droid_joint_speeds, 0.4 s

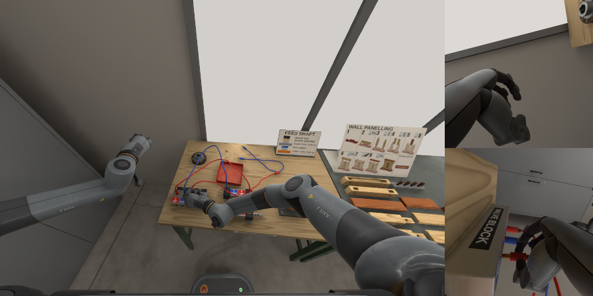R joints 58 13 -119 59 -72 -48 99, 504 153 74, 88 25 -41, -14 95 28, 0, tips 14 34 107, 25 56 110, 6 45 63, -14 43 56. L joints 22 85 -58 114 -32 -50 55, 596 379 320, 62 69 -39, -78 59 -19, 14, tips 18 -25 108, 26 -68 109, 6 -44 75, -13 -40 67. Torso joints 814. Base. Camera 129 0 771, 70 0 -71, 0 -100 0

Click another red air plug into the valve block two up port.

[0.00, 0.00, 0.00, 0.01, 0.00, -0.01, -0.01, 0.99, 0.000, 0.000, 0.000, 0.000, 0.000, 0.000, 0.000, 0.000, 0.000, 0.000, 0.000, 0.000, -0.01, 0.01, 0.00, 0.01, -0.01, -0.01, 0.01, 0.85, 0.000, 0.000, 0.000, 0.000, 0.000, 0.000, 0.000, 0.000, 0.000, 0.000, 0.000, 0.000, 0.001, 0.000, 0.000, 0.000]
